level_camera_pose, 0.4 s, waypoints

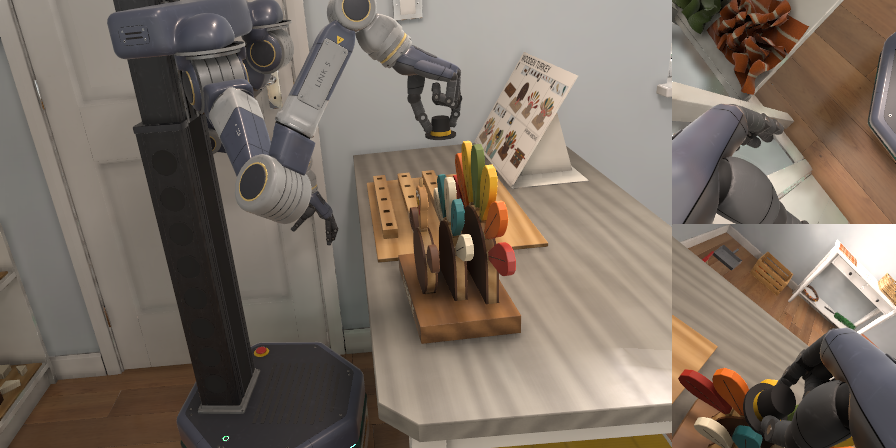R 152 254 980, 11 99 0, 99 -11 4, 16, tips 15 24 124, 15 64 126, 6 45 62, -10 43 56, -22 41 51. L -154 748 1670, -42 91 6, -90 -42 12, 96, tips 15 12 123, 21 -106 124, 4 -106 125, -13 -107 122, -28 -104 102. Base. Camera 1310, -4 40 92, 99 11 0
R538564495511599500599489504016t500500500i500500500m500500500r500500500l500500500 L461687668458591506410458512096t500500500i500500500m500500500r500500500l500500500 B500500500

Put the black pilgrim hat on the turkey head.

R527567475509600500599491504002t501512497i502487496l501499501 L462687668459591506410458512096
